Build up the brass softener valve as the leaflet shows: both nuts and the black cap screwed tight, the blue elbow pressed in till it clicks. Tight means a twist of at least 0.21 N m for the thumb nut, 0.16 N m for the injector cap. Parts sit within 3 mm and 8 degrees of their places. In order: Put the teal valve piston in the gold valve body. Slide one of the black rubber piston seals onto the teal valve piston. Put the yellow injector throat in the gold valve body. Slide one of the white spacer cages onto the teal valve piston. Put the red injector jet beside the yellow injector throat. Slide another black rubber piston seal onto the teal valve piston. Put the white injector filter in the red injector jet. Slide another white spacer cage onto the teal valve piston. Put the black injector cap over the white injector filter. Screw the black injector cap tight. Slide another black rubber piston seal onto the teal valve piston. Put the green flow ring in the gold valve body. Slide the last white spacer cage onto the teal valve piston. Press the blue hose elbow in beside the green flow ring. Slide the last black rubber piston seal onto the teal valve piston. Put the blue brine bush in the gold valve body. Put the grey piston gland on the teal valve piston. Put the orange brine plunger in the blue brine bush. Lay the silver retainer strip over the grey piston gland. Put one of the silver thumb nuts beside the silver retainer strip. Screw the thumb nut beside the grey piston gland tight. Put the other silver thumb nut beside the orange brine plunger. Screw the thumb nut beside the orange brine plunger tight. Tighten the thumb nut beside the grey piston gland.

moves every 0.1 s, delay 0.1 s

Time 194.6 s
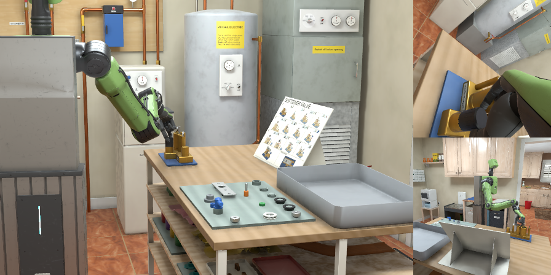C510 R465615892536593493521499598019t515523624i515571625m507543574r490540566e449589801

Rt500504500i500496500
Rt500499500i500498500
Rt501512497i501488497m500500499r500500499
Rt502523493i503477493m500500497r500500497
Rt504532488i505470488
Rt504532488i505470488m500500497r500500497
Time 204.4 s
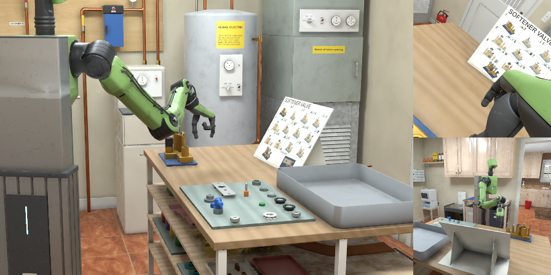C510 R509607858500600502594499533033t514513624i515580625m506543574r490540566e470583778

B500500419
B500500418
B500500418
R500500500 B500500419
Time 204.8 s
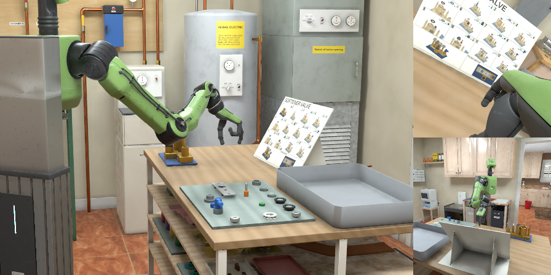C510 R534607822501600502600499509033t514513624i515580625m506543574r490540566e476583753

B500500421
B500500424
B500500429
B500500434
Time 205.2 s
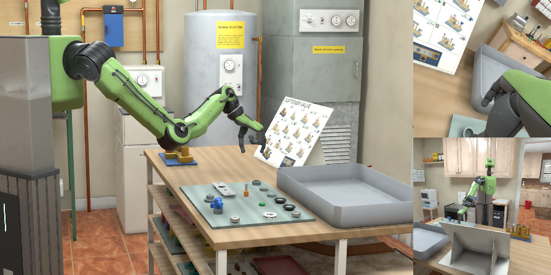C510 R549607782501600502599499486033t514513624i515580625m506543574r490540566e477583730

B500500441
B500500449
R499500501 B500500457
B500500466
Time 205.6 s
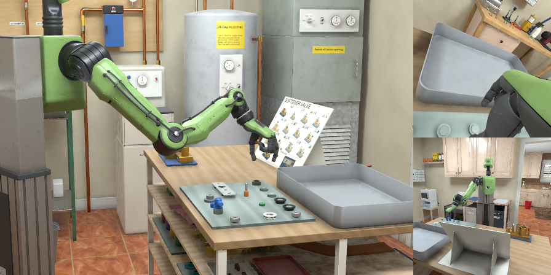C510 R554607755501600501596499471033t514513624i515580625m506543574r490540566e475583716

B500500476
B500500486
R500499501
hold
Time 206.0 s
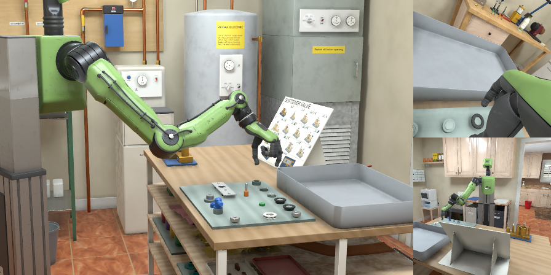C510 R554607741501600501593499464033t514513624i515580625m506543574r490540566e473583708

R500500501
hold
hold
R504507496500501500500
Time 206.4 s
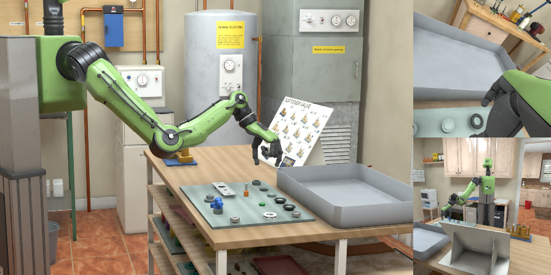C510 R554607741501600502593499464033t514513624i515580625m506543574r490540566e473583709

R508515491499502500500
R512522485499502501500
R515527482499503501500
R515528481500503500500
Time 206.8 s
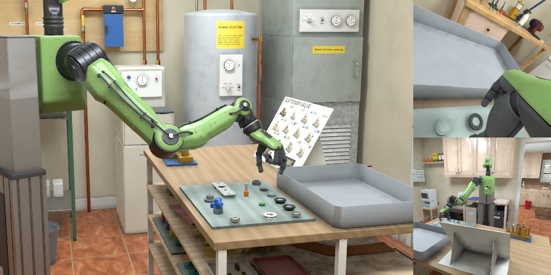C510 R559616736500600500592500461033t514513624i515580625m506543574r490540566e474583708

R513527481500503500500
R510522483
R507515487500501500500
R503508492500501499500
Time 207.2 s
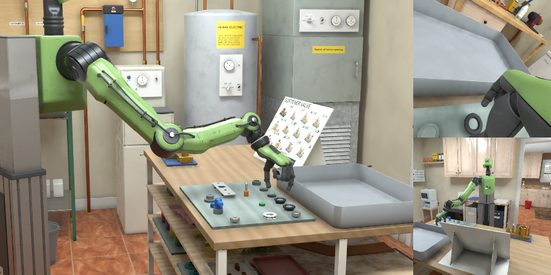C510 R564625729499600500591501458033t514513624i515580625m506543574r490540566e474582707

hold
R500500499
hold
hold
hold
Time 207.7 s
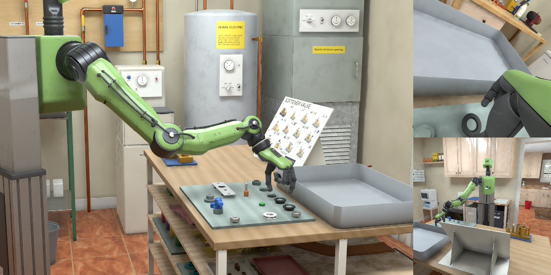C510 R564626728500600500590500457033t514513624i515580625m506543574r490540566e474582706

hold
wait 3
R500508499500499500500
R500515499500498500500
R501516499500497500500
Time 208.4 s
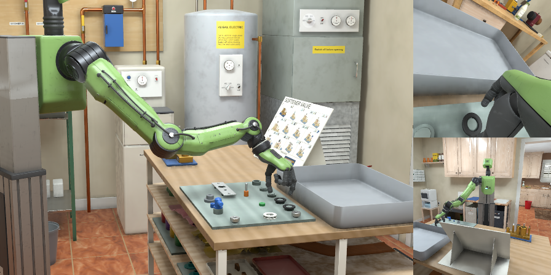C510 R564629728500600500591500459033t514513624i515580625m506543574r490540566e474583707

R501511499
R500508500500499500500
R500506500500499500500
R500503500
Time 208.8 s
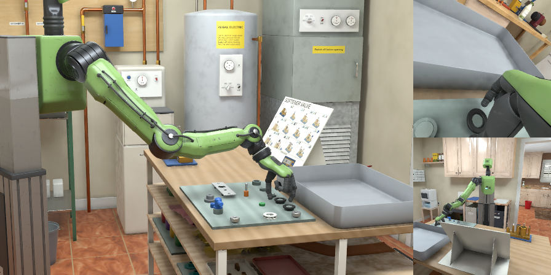C510 R565633728500600500592500461033t514513624i515580625m506543574r490540566e473583707

R500501500
hold
Rt501505500i500496500
Rt501506500i500495500
Ri500495500
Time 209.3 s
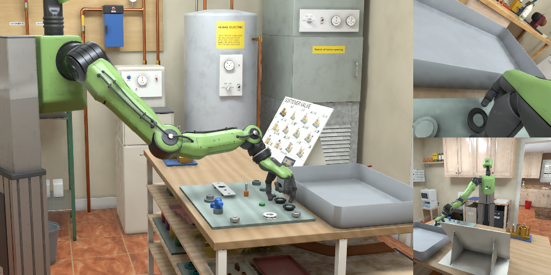C510 R565634727500600500592500461030t515516624i515578625m506543574r490540566e473583707

Rt500504500i500495500
Rt500504500i500495500
Rt500504500i500495500
Rt500499500i500495500
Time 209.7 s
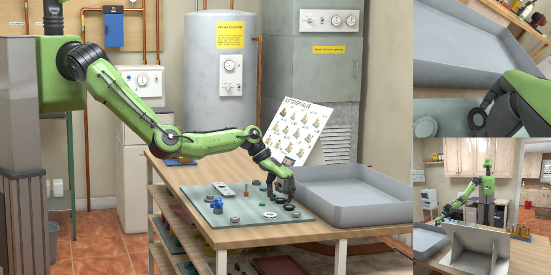C510 R565634728500600500592500461022t515520625i515572625m506543574r490540566e473583707

Rt500502500i500498500
Rt500505499i500496499m500500498r500501498
Rt500507499m500500497r500500497
Ri500496499m500500497r500500497
Rm500500497r500500497
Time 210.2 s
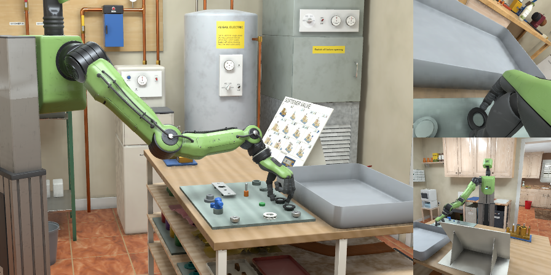C510 R565634728500600500592500461022t515521624i515572625m506543571r490540563e473583707

Rr500501498
R500499500m500501498
R500493500500501500500
R500486500500502500500
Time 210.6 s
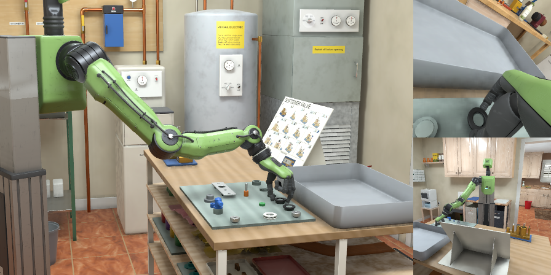C510 R564633727500600500592500461022t515521624i515572625m506544569r490541561e473583707

R502477502
R504470505499501500500
R508461508499500500500
R510455509499499500500
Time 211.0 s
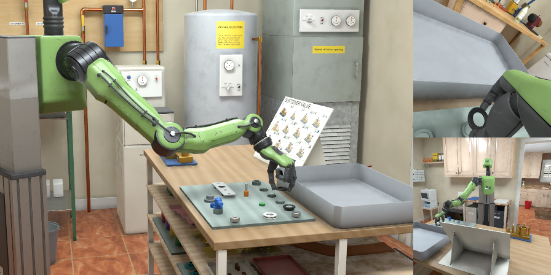C510 R566620729500600499591499459022t515521624i515572625m506544568r490541561e476580708

R510452509499498500500
R508454509500498500500
R506462507
R504472504500499499500
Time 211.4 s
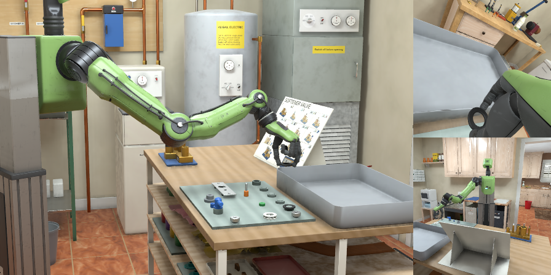C510 R570601733501600499592499461022t515521624i515572625m506544568r490541561e482573711

R502485502
hold
hold
hold
hold
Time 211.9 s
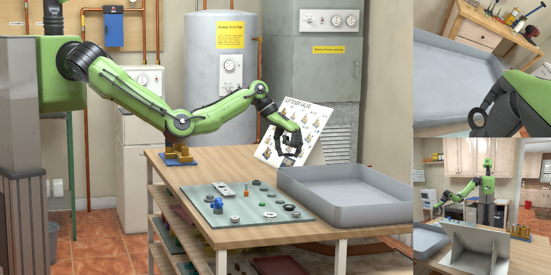C510 R571598733502600499592498462022t515521624i515572625m506544568r490541561e483572712

hold
B500500504
B500500513
B500500524
R500499502 B500500534
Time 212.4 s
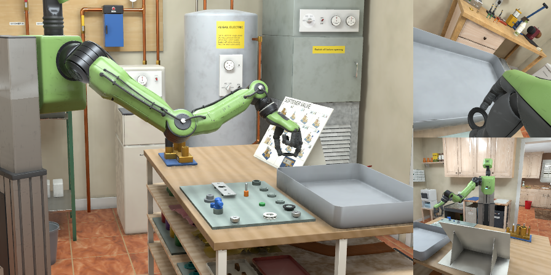C510 R571598740502600499594498465022t515521624i515572625m506544568r490541561e484572716

R500499502 B500500542
B500500550
R500500501 B500500558
R499500501500499500500 B500500565
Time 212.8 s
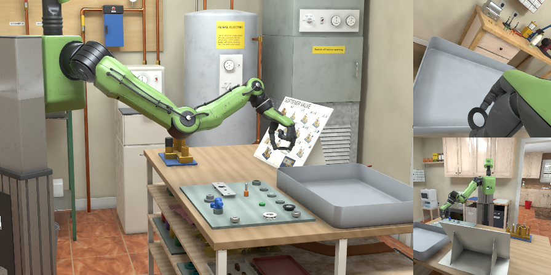C510 R568598769502600499598498479022t515521624i515572625m506544568r490541561e486572732

B500500571
R499499501 B500500575
B500500578
B500500581
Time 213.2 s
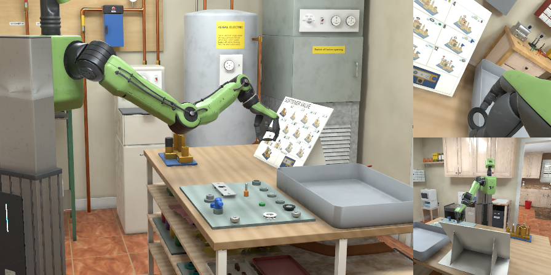C510 R559598806502600499600498499022t515521624i515572625m506544568r490541561e485572751

B500500582
B500500583
B500500582
B500500580
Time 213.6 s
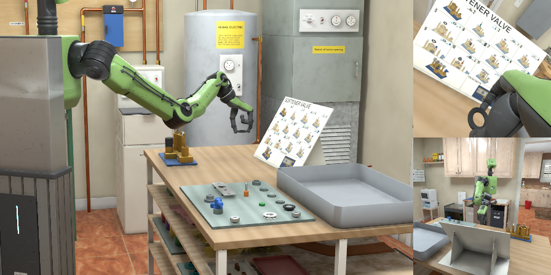C510 R533598854502600500597498526022t515521624i515572625m506544568r490541561e476572784

B500500576
B500500571
B500500565
R500500500 B500500559
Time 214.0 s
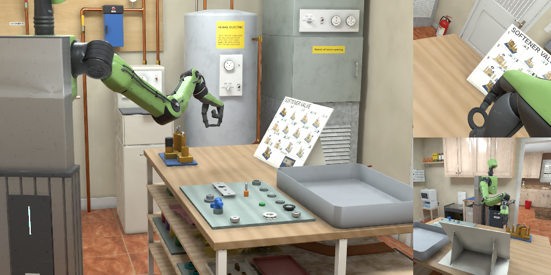C510 R505598885502600500589498546022t515521624i515572625m506544568r490541561e464572805

B500500552
B500500544
B500500535
R501500499 B500500526
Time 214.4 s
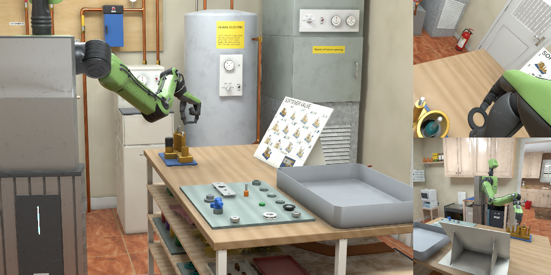C510 R484598902502600501582498558022t515521624i515572625m506544568r490541561e454572817

B500500516
R502500499500501500500
hold
hold
